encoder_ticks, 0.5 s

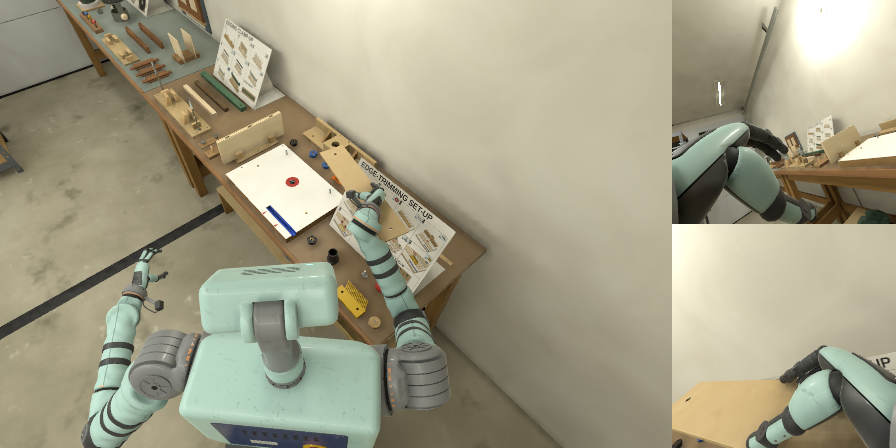R joints 39 11 -18 109 12 -95 138, 598 -119 341, 77 48 -41, 52 -85 -1, 45, tips 13 -3 105, 13 72 108, 5 37 53. L joints -23 36 21 106 117 -15 -46, 391 492 172, 77 -20 -61, -64 -30 -71, 60, tips 12 -3 104, 18 -76 105, 4 -76 105. Torso joints 327. Base. Camera -180 -104 1182, 60 5 -80, 9 -100 0
2487,2176,1847,3284,2181,973,3619,45,13,-3,105,13,72,108,5,37,53,1784,2458,2290,3250,3374,1877,1520,60,12,-3,104,18,-76,105,4,-76,105,327,0,0,2048

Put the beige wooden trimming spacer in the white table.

2487,2175,1847,3285,2180,972,3620,29,14,20,107,14,55,107,5,37,53,1783,2457,2290,3251,3375,1877,1520,61,13,-3,104,18,-76,105,3,-77,105,327,95,125,2047
